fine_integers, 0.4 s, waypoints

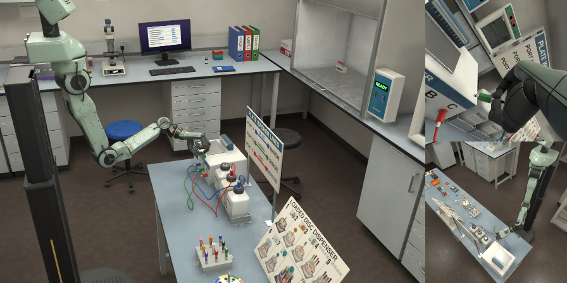R 660 52 197, 30 -50 -82, 91 -13 41, 0, tips 22 45 129, 25 65 131, 8 53 80, -13 50 72. Base. Camera 160 -1668 1208, 27 84 -46, 95 -30 1
66047,5156,19650,19908,15602,-1019,0,2227,4534,12891,2475,6469,13124,813,5263,8005,-1336,5038,7165,0,0,0

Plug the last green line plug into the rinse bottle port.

70992,-738,23757,14882,16565,-3612,0,2417,5853,12203,2770,5227,12333,811,5360,7861,-1334,5090,7060,1,0,0
